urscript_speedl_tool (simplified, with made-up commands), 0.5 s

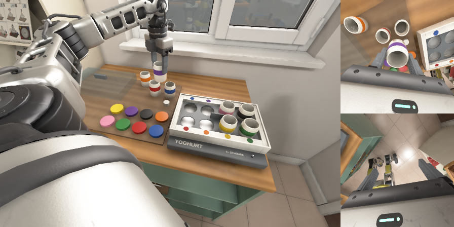R 395 165 -100, 0 100 0, 70 0 -72, 110. L -44 267 535, 0 100 0, 67 0 -75, 55. Base. Head 46 45. Camera 450, 0 71 70, 100 0 0

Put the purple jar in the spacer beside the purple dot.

right: speedl(in_tool([0.000, 0.000, 0.000, 0.00, 0.00, 0.00]), a=5)
right: rq_move(0)
left: speedl(in_tool([0.070, 0.229, -0.007, 0.00, 0.00, 0.00]), a=5)
left: rq_move(155)
set_base([0.000, 0.000, 0.000])
set_head([0.00, 0.00])
